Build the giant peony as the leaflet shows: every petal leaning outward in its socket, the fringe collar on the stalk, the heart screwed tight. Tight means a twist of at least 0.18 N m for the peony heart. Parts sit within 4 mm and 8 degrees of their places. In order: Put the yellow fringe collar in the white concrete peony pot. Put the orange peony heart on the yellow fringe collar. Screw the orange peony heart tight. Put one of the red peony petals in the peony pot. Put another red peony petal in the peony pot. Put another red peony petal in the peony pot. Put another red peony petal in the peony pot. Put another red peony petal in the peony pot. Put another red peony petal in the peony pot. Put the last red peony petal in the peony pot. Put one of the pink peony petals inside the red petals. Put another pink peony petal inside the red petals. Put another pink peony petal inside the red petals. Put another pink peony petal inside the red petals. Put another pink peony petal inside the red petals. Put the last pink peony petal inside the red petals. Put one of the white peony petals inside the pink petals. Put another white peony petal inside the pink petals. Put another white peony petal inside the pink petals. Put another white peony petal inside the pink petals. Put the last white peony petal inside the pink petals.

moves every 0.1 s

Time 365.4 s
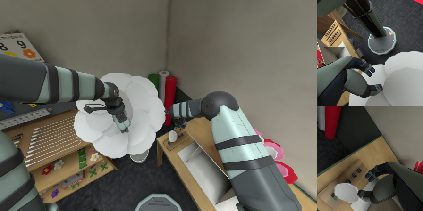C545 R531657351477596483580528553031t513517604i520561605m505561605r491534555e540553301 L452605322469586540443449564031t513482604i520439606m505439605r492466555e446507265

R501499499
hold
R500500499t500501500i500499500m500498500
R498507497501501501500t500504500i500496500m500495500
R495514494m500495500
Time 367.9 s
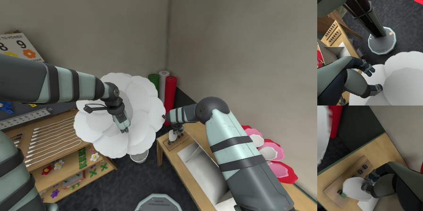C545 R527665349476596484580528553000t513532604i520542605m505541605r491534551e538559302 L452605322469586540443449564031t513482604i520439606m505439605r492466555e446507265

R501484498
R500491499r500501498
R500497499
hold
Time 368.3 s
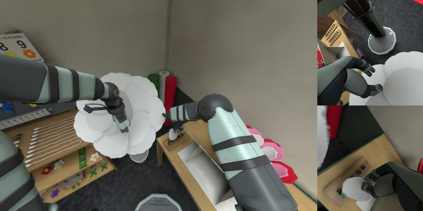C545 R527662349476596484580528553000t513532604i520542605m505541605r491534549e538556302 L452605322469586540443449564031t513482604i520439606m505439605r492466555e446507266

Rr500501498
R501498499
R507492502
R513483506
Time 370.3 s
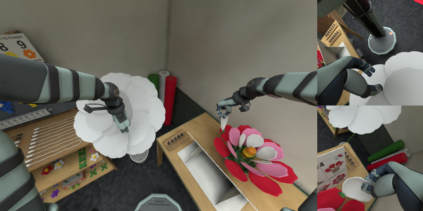C545 R582604334519596478436529571000t512532604i520542605m505541605r491536547e581517266 L451605322469586540443449564031t513482604i520439606m505439605r492466555e446508266

R537498465500463500500
R535501465500463499500
R532504467500463499500
R530507468500463500500
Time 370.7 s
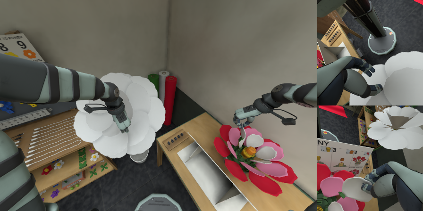C545 R598605320528596492408529526000t512532604i520542605m505541605r491536547e586517262 L451605322469586540443449564031t513482604i520439606m505439605r492466555e446508266

R529513467500465500500
R527520466500469499500
R518527471500474499500
R509532478500479500500
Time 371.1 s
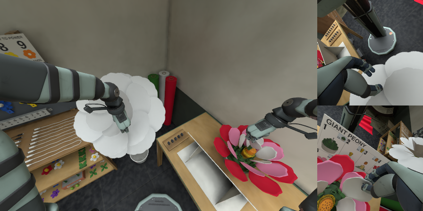C545 R608614309529596504405529487000t512532604i520542605m505541605r491536547e585519265 L451605323469586540443449564031t513482604i520439606m505439605r492466555e446508266

R505536487500486500500
R506536495500492499500
R507531499
R505522500
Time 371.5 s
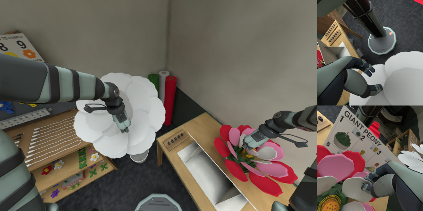C545 R611631305528596507408529473000t512532604i520542605m505541605r491536547e587526274 L451605322469586540443449564031t513482604i520439606m505439605r492466555e446508266

R502511499
R500502499
hold
hold
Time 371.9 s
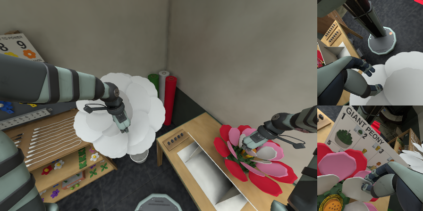C545 R612632306529596508408530473000t512532604i520542605m505541605r491536547e588529275 L451605322469586541443449564031t513482604i520439606m505439605r492466555e446508266

R498499499
hold
R499502499501499501500
R500506500501499503500
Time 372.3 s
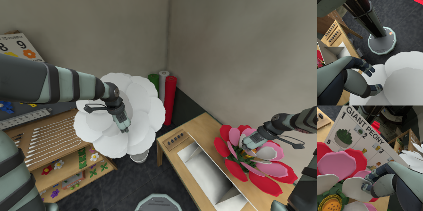C545 R612633306527596509408529473000t512532604i520542605m505541605r491536547e589529275 L451605322469586540443449564031t513482604i520439606m505439605r492466555e446508266

R500506500501499504500
R499503499
hold
hold
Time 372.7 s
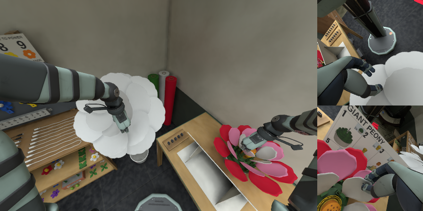C545 R612635306524597509407526472000t512532604i520542605m505541605r491536547e591531275 L451605322469586540443449564031t513482604i520439606m505439605r492466555e445508266

hold
hold
hold
R498499499
hold
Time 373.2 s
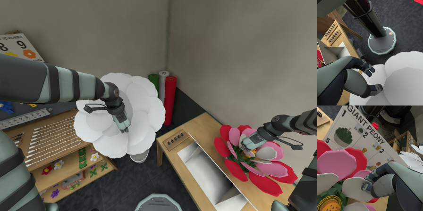C545 R612635306524597509407526472000t512532604i520542605m505541605r491536547e591531275 L451605322469586540443449564031t513482604i520439606m505439605r492466555e446508266

hold
hold
hold
R500500498499501500500
R500503498
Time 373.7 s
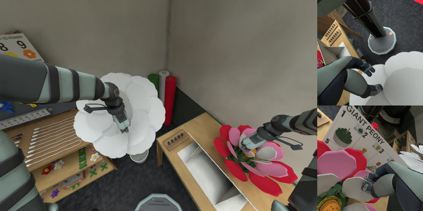C545 R612635306524597508407526473000t512532604i520542605m505541605r491536547e591531275 L451605322469586540443449564031t513482604i520439606m505439605r492466555e446508266

R499507499
R499512499
R499516499
R499512499e506509503
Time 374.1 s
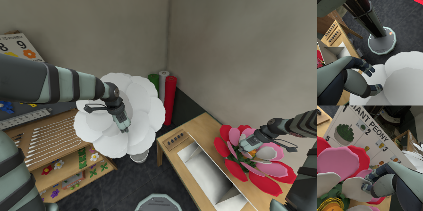C545 R612641306524597508407526473000t512532604i520542605m505541605r491536547e592535277 L451605322469586540443449564031t513482604i520439606m505439605r492466555e446508266

R499506499
hold
hold
R499500499t499511496i499496499m500494497
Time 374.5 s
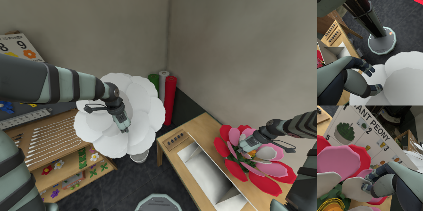C545 R612642306524597508407526473000t512532604i520542605m505541605r491536547e593536277 L451605322469586540443449564031t513482604i520439606m505439605r492466555e446508266

R499500499
Rt499508497i499497499m500495498
R499499499t500503499i500499499m499498499
Rt500499500i500500499m499500500
Ri500501500m499501500
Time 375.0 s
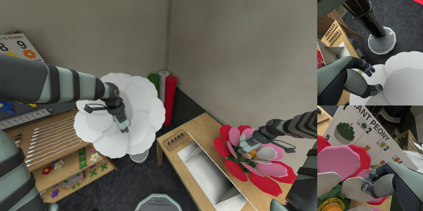C545 R612642306524597508407526473000t512531604i520542605m505542605r491536547e593536277 L451605322469586540443449564031t513482604i520439606m505439605r492466555e446508266

Rt500499500i500501500m500501500
Ri500502500m500502500
Rt500497500i500503500m500504500
R498497498t500493500i500509500m500509500r500499502
R497494498t500490500i500512500m500512500r500498505
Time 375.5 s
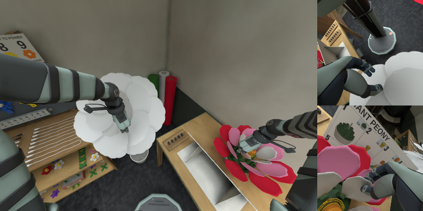C545 R611642306524597508407526473007t512527604i520546605m505547605r491536547e593535277 L451605322469586540443449564031t513482604i520439606m505439605r492466555e446508266

R495488498t500489500i500513500m500513500r500498506
R492481497t500492500i500510500m500510500r500498505
R487478498r500500504
R482479501t500499500m500503500r500500503
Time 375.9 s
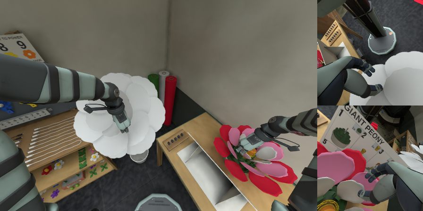C545 R609636305524597508407526473029t512518604i520559605m505559605r491534553e590530275 L451605322469586540443449564031t513482604i520439606m505439605r492466555e446508266

R473485509
R464492516
R457496520
R455496521
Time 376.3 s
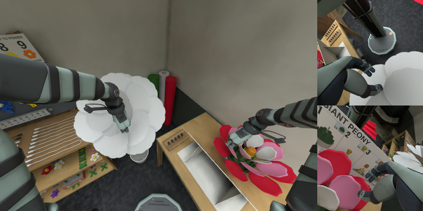C545 R596631311525597508407526473031t512517604i520561605m505561605r491534555e583526276 L451605323469586540443449564031t513482604i520439606m505439605r492466555e446508266

R463496517
R475497510
R488498504
R497499500
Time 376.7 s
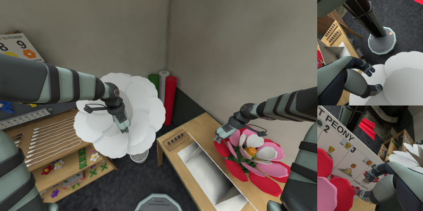C545 R582630317525597508407526473031t512517604i520561605m505561605r491534555e579525278 L452605322469586540443449564031t513482604i520439606m505439605r492466555e446508266

hold
hold
hold
hold
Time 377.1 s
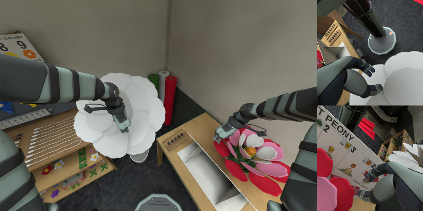C545 R582630318524597508407526473031t512517604i520561605m505561605r491534555e578525278 L451605322469586540443449564031t513482604i520439606m505439605r492466555e446508266

R499492499t500497500i500504500m500504500
R499483499t500493500i500508500m500507500
R499474498t500490500i500510500m500510500
R499467498t501489500i500511500m500511500
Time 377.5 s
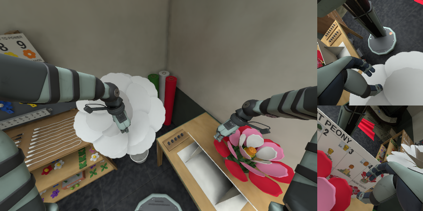C545 R582623318524597508407526473043t512512604i520567605m505567605r491534555e578521275 L451605322469586540443449564031t513482604i520439606m505439605r492466555e446508266

R499465499t501491500i500508500
R499466499m500505500
R500474499
R500482499t500499500
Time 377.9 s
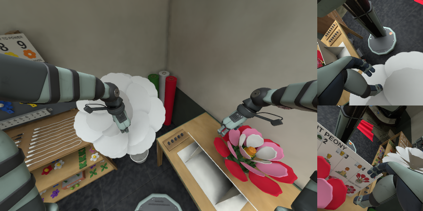C545 R582610318524597509407526473060t513503604i520575605m505575605r491534555e576516268 L451605322469586540443449564031t513482604i520439606m505439605r492466555e446508266

R500491499
R499497499
hold
hold
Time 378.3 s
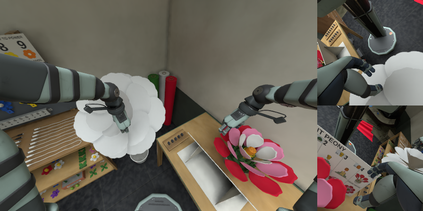C545 R582607318524597508407526473060t513503604i520575605m505576605r491534555e576515267 L451605322469586540443449564031t513482604i520439606m505439605r492466555e446508266

hold
hold
hold
hold
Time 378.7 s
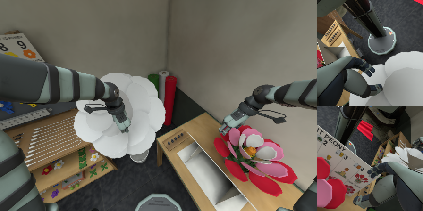C545 R582607318524597508407526473060t513503604i520575605m505576605r491534555e576515267 L451605322469586540443449564031t513482604i520439606m505439605r492466555e446508266

hold
hold
hold
hold
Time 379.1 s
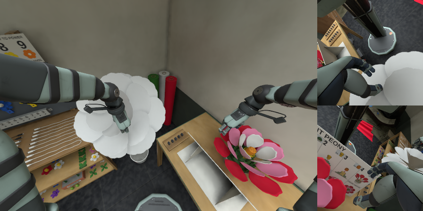C545 R582607318524597508407526473060t513503604i520575605m505576605r491534555e576515267 L451605322469586540443449564031t513482604i520439606m505439605r492466555e446508266

done
